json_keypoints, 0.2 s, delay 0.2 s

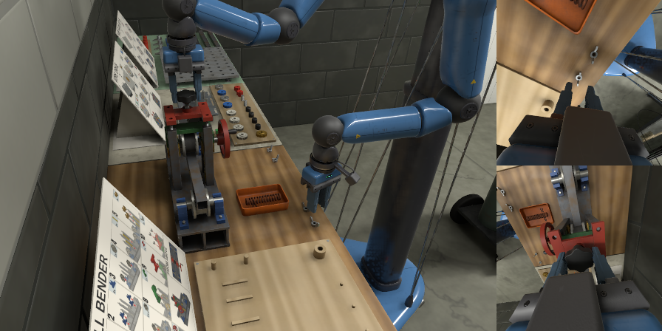R 615 1 334, 0 0 -100, 100 1 0, 49. L 306 194 76, 0 -1 -100, -94 -34 0, 28. Base. Camera 692 954 758, -21 -80 -56, -97 24 1
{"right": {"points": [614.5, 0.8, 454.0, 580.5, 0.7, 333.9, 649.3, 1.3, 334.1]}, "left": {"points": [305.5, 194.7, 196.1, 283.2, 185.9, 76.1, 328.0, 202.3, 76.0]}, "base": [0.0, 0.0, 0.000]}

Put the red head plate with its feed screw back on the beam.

{"right": {"points": [613.3, 0.8, 450.6, 584.3, 0.9, 330.5, 643.5, 1.4, 330.7]}, "left": {"points": [304.5, 194.2, 190.9, 282.3, 185.4, 70.9, 327.1, 201.8, 70.9]}, "base": [-0.1, 0.1, 0.000]}
